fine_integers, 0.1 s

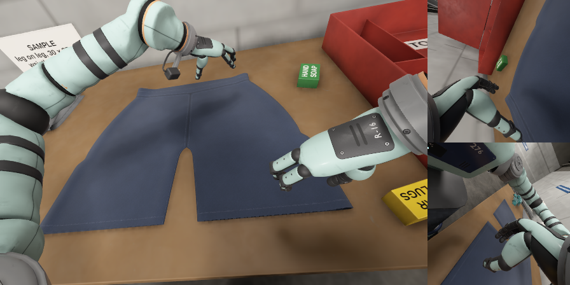R 404 5 936, 15 8 -98, -37 93 2, 45, tips 12 10 105, 18 68 105, 3 68 105. L 679 269 907, 37 19 -91, -61 79 -8, 81, tips 13 10 103, 18 -89 104, 3 -89 105. Base. Head 26 32. Camera 259 36 1176, 53 37 -76, 41 -90 -16
40446,533,93610,-5646,29192,786,4490,1215,1045,10464,1776,6766,10530,327,6823,10544,67943,26941,90694,-9022,25562,821,8060,1276,1032,10332,1782,-8900,10427,341,-8949,10526,0,0,0,4508,5505

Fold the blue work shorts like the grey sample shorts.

40382,646,93622,-5648,29188,753,4456,1232,980,10448,1776,6747,10524,304,6853,10522,67884,27062,90691,-9027,25555,785,8060,1268,1027,10333,1785,-8899,10428,341,-8948,10526,101,-246,-134,4495,5517
